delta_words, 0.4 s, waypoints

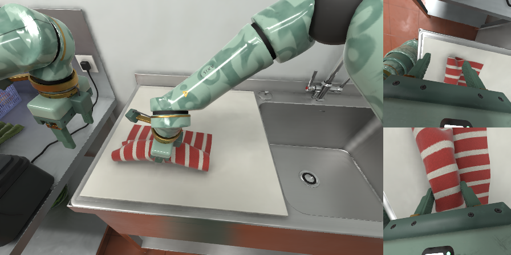R -93 415 311, -25 93 27, 10 -25 96, 56. L -269 297 279, -18 98 3, 11 -1 99, 70. Base. Head -10 46. Camera 480, 0 72 70, 100 0 0

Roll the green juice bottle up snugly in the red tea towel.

R left 2 up 1 away 5 tipnear 24 tipleft 3 close 5 B500500500 E501500
